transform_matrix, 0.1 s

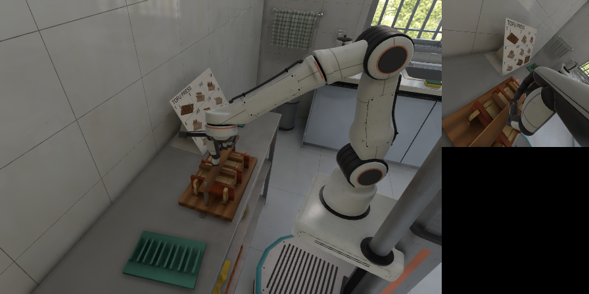R 527 123 161, 2 -1 -100, 50 -86 2, 6, tips 24 46 154, 25 83 157, 9 64 89, -15 61 80, -31 59 72. Base. Camera 137 736 799, 40 -67 -63, -86 -51 0
matrix: 0.863 0.504 0.017 0.527 0.505 -0.863 -0.015 0.123 0.007 0.021 -1.000 0.161; gripper: 0.006; thumb: 0.024 0.046 0.154; index: 0.025 0.083 0.157; middle: 0.009 0.064 0.089; ring: -0.015 0.061 0.080; little: -0.031 0.059 0.072
base: 0.000 0.000 0.000

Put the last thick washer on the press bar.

matrix: 0.889 0.458 0.002 0.513 0.458 -0.889 -0.003 0.177 0.000 0.003 -1.000 0.163; gripper: 0.000; thumb: 0.025 0.051 0.152; index: 0.026 0.078 0.154; middle: 0.009 0.063 0.089; little: -0.030 0.059 0.073
